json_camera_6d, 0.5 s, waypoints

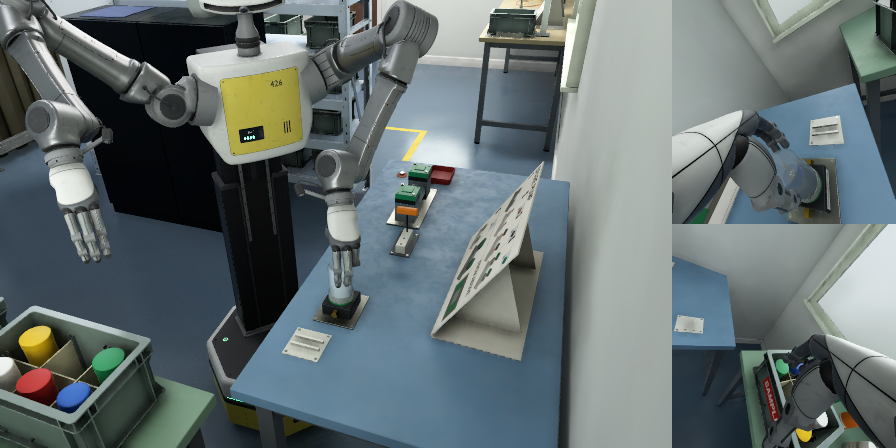R -464 26 1037, 4 85 53, 44 46 -77, 104, tips 9 -10 133, 25 112 135, 7 113 135, -11 113 131. L 7 105 1198, 1 85 52, -19 -51 84, 63, tips 12 -10 134, 26 -89 135, 7 -89 135, -11 -43 71. Base. Camera 841, -4 -85 -53
{"right": {"position": [-0.464, 0.026, 1.037], "rotation": [0.897, -0.264, 0.355, 0.441, 0.463, -0.769], "gripper": 0.104, "thumb": [0.009, -0.010, 0.133], "index": [0.025, 0.112, 0.135], "middle": [0.007, 0.113, 0.135], "ring": [-0.011, 0.113, 0.131]}, "left": {"position": [0.007, 0.105, 1.198], "rotation": [-0.982, 0.109, -0.154, -0.188, -0.513, 0.837], "gripper": 0.063, "thumb": [0.012, -0.010, 0.134], "index": [0.026, -0.089, 0.135], "middle": [0.007, -0.089, 0.135], "ring": [-0.011, -0.043, 0.071]}, "base": [0.000, 0.000, 0.000]}

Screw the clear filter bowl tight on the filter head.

{"right": {"position": [-0.463, 0.026, 1.037], "rotation": [0.897, -0.262, 0.357, 0.441, 0.462, -0.769], "gripper": 0.104, "thumb": [0.009, -0.010, 0.133], "index": [0.025, 0.112, 0.135], "middle": [0.007, 0.113, 0.135], "ring": [-0.011, 0.113, 0.131]}, "left": {"position": [0.010, 0.105, 1.202], "rotation": [-0.761, 0.367, -0.535, -0.647, -0.378, 0.662], "gripper": 0.059, "thumb": [0.013, -0.014, 0.134], "index": [0.026, -0.089, 0.135], "middle": [0.007, -0.089, 0.135], "ring": [-0.011, -0.044, 0.070]}, "base": [0.000, 0.000, 0.000]}
